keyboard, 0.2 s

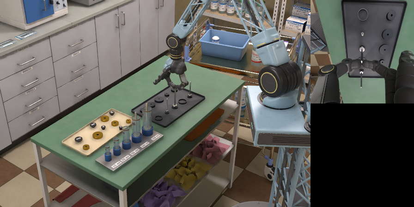R 101 1172 2014, 0 100 0, -76 0 65, 0, tips 0 -14 158, 30 114 166, 0 9 161, -30 117 163. Camera 1300, 0 53 85, 100 0 0

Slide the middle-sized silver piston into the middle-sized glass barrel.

> r2 x1 middle 0 -1 -1 ring 0 -1 1
